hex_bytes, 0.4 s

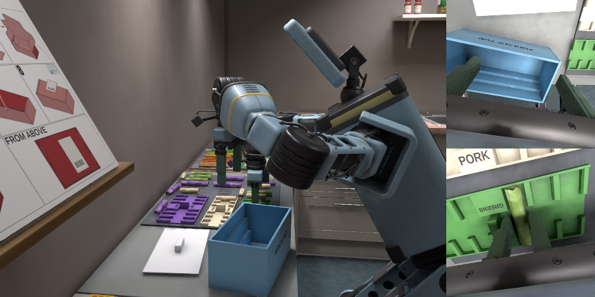R 107 481 1389, 0 100 0, 14 0 99, 25. L 17 289 1070, 0 100 1, 34 0 94, 110. Base. Camera 519, 0 21 98, 100 0 0

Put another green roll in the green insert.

7F49D667A800800800C5D800800800800800800000800800800
